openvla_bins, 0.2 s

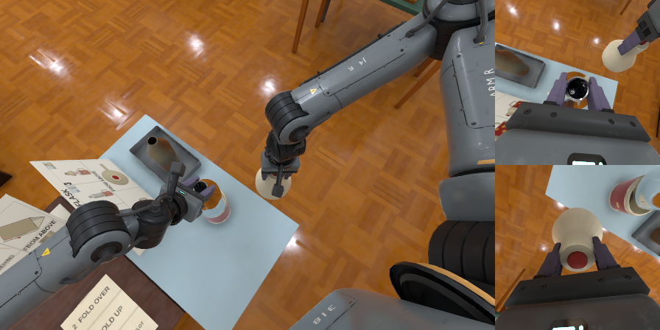R 83 28 700, 0 36 93, -100 3 -2, 56. L -119 58 619, 30 -24 92, 88 45 -17, 39. Base. Camera 987, 0 -36 -93

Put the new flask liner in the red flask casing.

128 128 128 128 128 128 125 126 122 140 127 127 126 79 128 128 128
